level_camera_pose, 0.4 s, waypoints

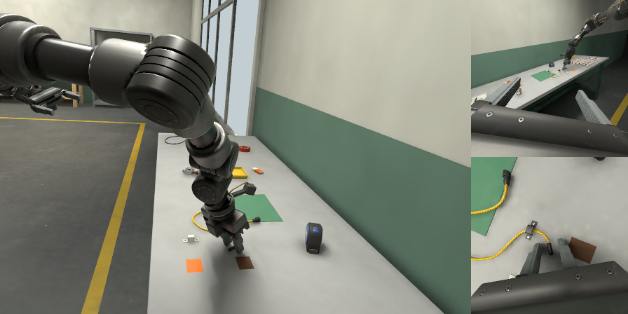R 33 451 724, 29 91 30, 72 0 -70, 33. L -595 213 1169, 90 7 -42, -42 35 -84, 110. Camera 468, 3 29 96, 100 -9 0
R508613431529591530572500430033 L351553542590507458458535416110

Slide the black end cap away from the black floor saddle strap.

R508613431529591530572500430000
